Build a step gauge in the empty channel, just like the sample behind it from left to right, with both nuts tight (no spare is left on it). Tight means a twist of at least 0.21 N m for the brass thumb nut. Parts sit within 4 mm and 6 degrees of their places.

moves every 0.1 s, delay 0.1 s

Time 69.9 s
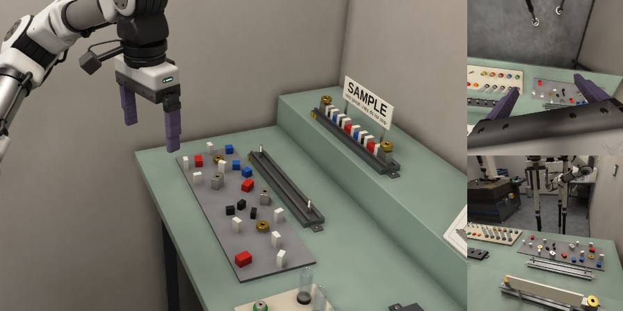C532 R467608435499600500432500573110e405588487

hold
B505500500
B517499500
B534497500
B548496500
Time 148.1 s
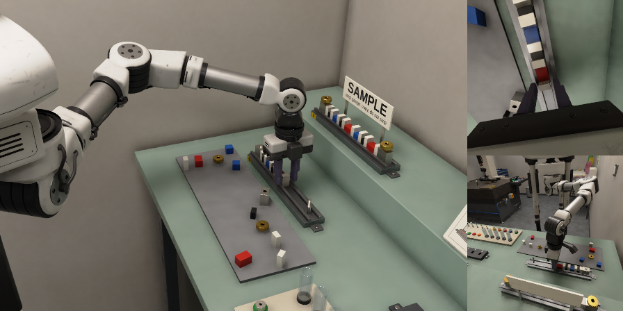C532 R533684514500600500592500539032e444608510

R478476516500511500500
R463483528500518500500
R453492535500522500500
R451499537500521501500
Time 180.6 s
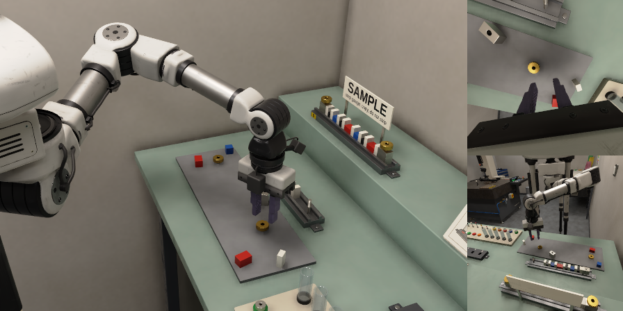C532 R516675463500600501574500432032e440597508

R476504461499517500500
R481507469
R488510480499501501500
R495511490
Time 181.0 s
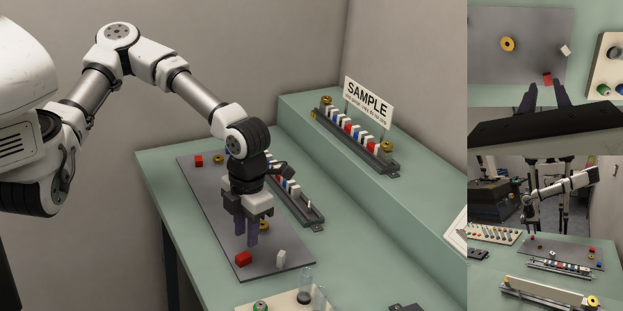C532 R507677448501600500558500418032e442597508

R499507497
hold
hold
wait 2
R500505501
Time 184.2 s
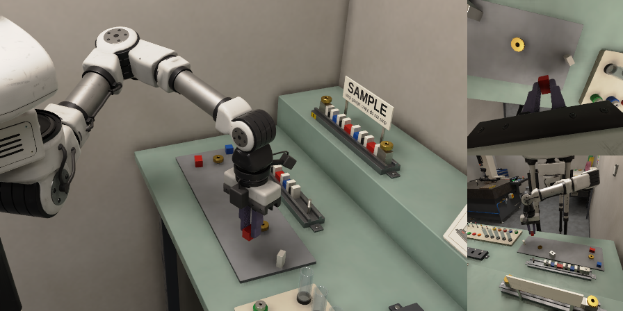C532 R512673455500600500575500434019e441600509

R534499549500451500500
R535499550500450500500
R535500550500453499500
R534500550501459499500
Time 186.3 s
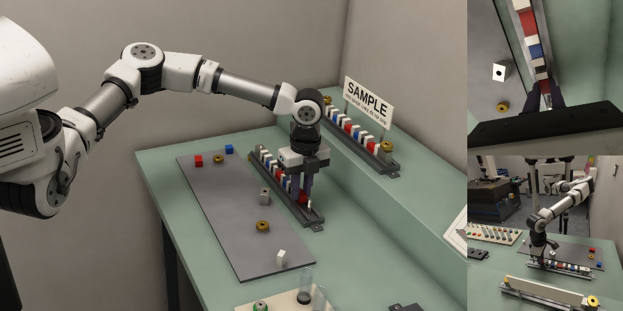C532 R540684497500600500592500538019e452607507

R499505503
hold
hold
hold
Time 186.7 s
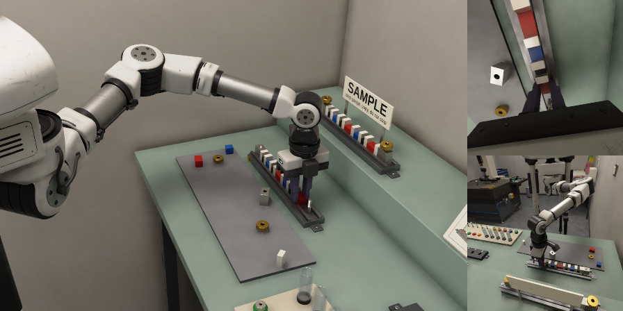C532 R540686497500600500592500538019e452609507

R500500500500500500515
R500500500500500500513
hold
hold
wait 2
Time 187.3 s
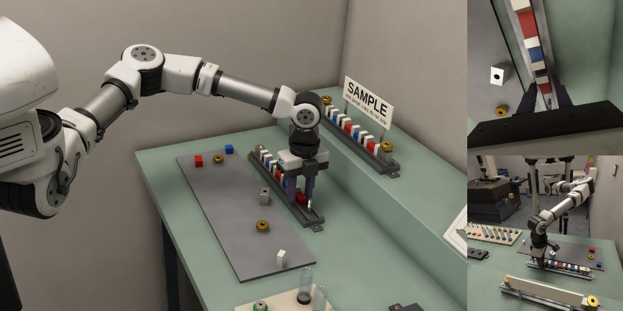C532 R540686497500600500592500538034e452609507

R500496500
R500487500
R498478494500509500500
R494473484501525500500
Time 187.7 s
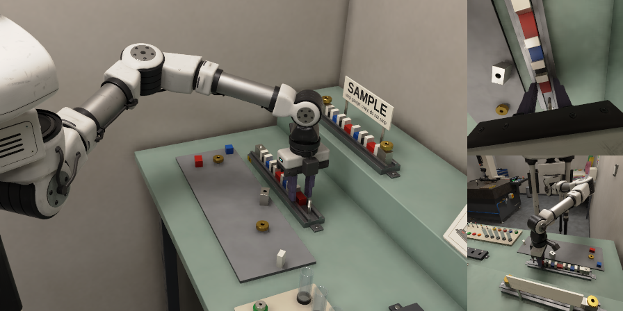C532 R540684497500600500592500538032e452607507

R492477475501539500500
R490487470500546500500
R490495469500549500500
R490500470500550501500
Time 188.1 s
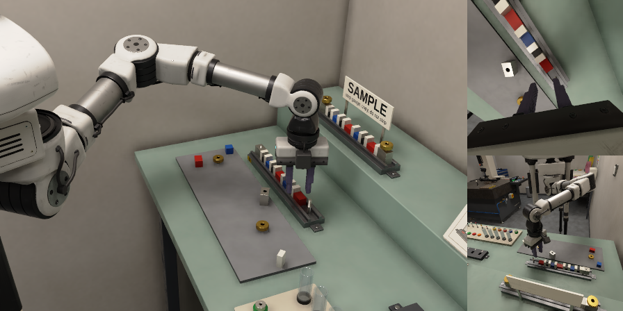C532 R537675489500600500600500493032e450603507

R491500472501550501500
R492500473500550500500e501509502
R492500473500550500500
R491501473500550500500
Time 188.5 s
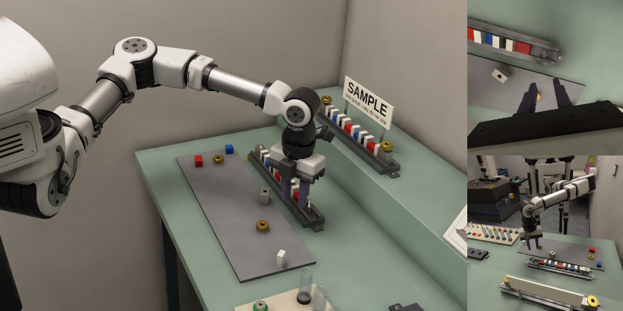C532 R534675477500600500571500430032e449605508

R491501471500550500500
R490501470500550500500
R489500467500549500500
R488500463501548500500
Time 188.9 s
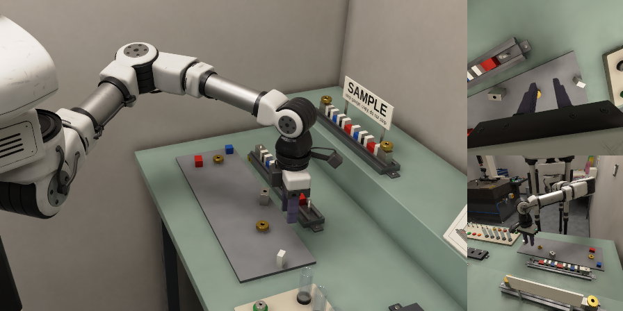C532 R530675466500600500508500400032e451608508

R488502462500538500500
R489505464500521501500
R491509473500507501500
R495511484
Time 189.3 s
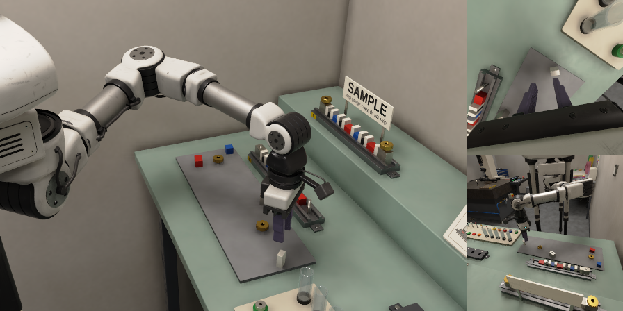C532 R525676451500600500458500409032e455609506

R498510494
hold
hold
hold
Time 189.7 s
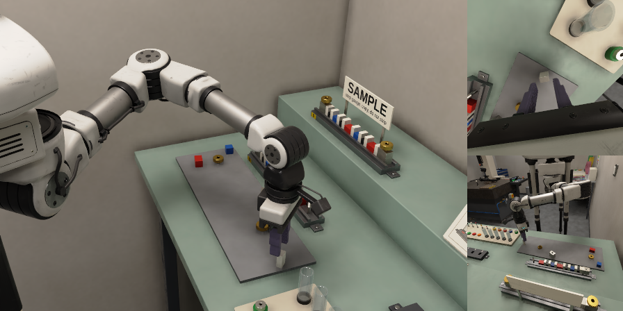C532 R524679447500600500457500410032e457610505

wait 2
R500505500500502500500
R500510500500503500500
R500515500
R501516501
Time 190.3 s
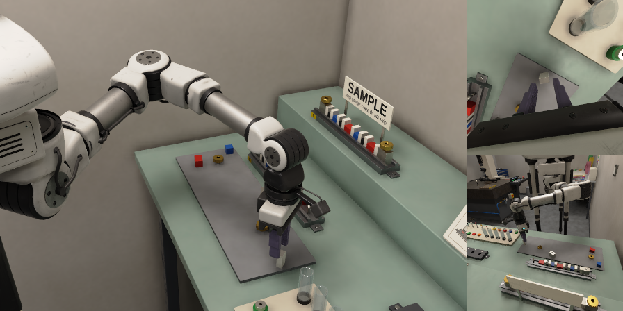C532 R524681447500600500455500411032e457611506

R500513500
R500509500
hold
hold
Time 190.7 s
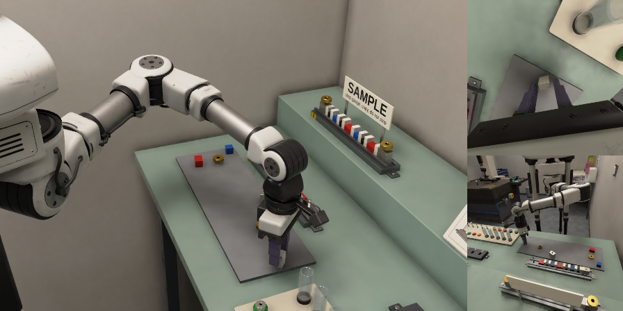C532 R524686447500600500454500411032e457614506

R500500500
hold
hold
R500500500500500500479
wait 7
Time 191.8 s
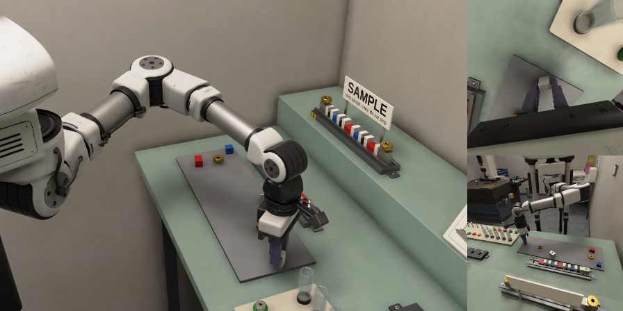C532 R524687447500600500454500411020e457614506

hold
hold
R500496500
R500489500
R501478501500496500500
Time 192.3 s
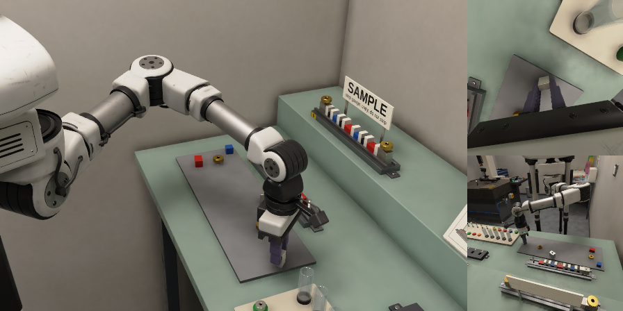C532 R524686447500600500454500411019e457614506

R502467504500488500500
R505467511500476500500
R508476519499465500500
R510488524499457500500e492493502
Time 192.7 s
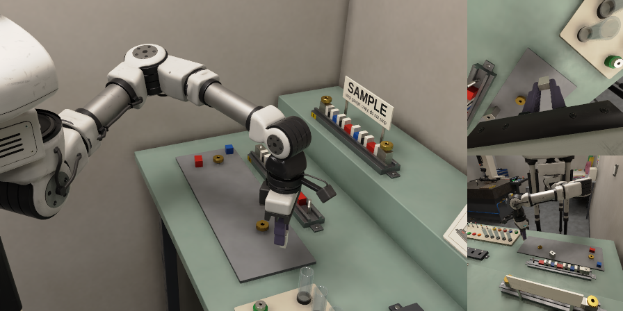C532 R526674450500600500476500403019e456607505

R511495525500454500500
R510498524500454500500
R510499523500454500500
R509499522500454500500
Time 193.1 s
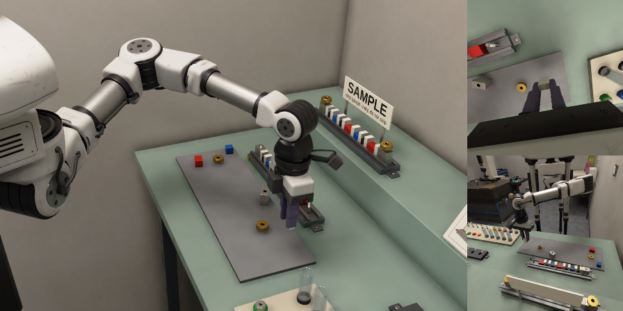C532 R530672460500600500539500408019e453604506

R509500521500454500500
R510500522500454499500
R510500522500454499500
R510499523500454500500
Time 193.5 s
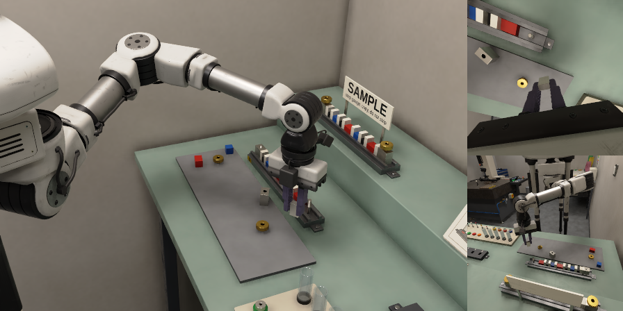C532 R533672469500600500587500450019e452601506

R510499523500454500500
R511500526500454500500
R513500530500455500500e502500499
R514501532500464500500
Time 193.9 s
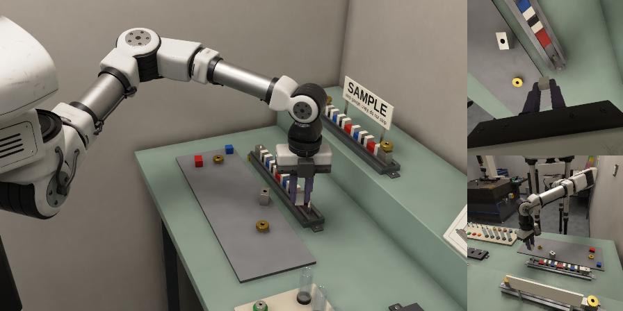C532 R538672479500600500599500513019e452599505

R514502531500480499500
R511505525500493499500
R506507515
R503507506
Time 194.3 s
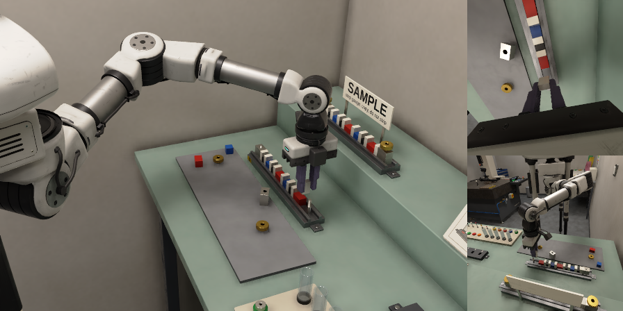C532 R542674490500600500592500538019e454601504

hold
R500501500
hold
hold
hold
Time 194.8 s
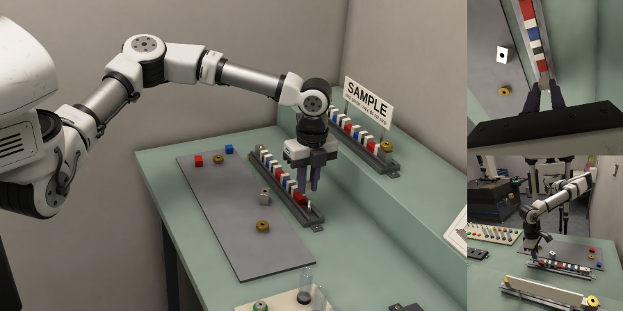C532 R543675491500600500593500538019e454602505

R500505500500499500500
R500512501
R500518501
R500519501
R500516500
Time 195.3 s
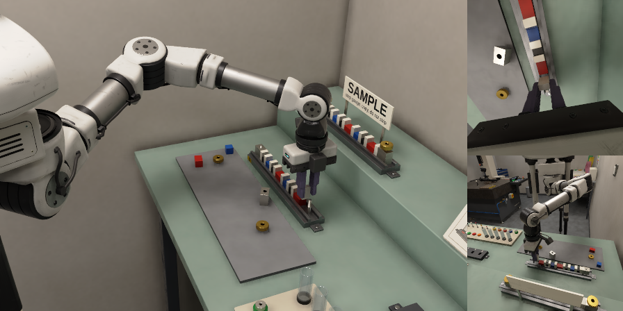C532 R543679491500600500592500539019e455604505

R499512500
R499508501
R499505502
R499502502
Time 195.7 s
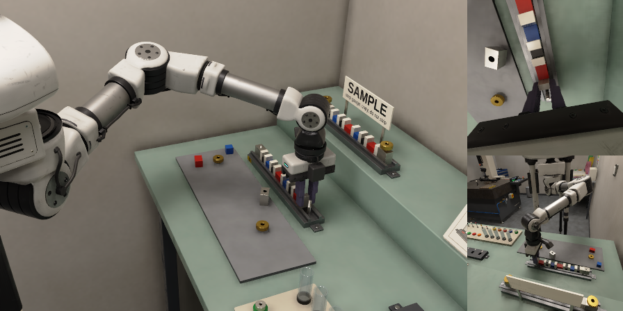C532 R543684491500600500592500539019e455607506

hold
hold
R500500501500500501515
R500500501500500501513
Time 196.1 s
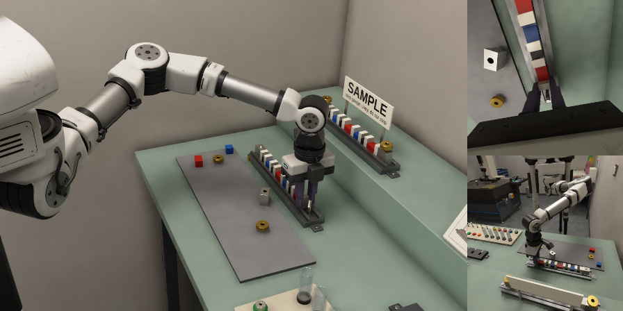C532 R542685491501600500592500538019e455607506

hold
hold
hold
R500500500
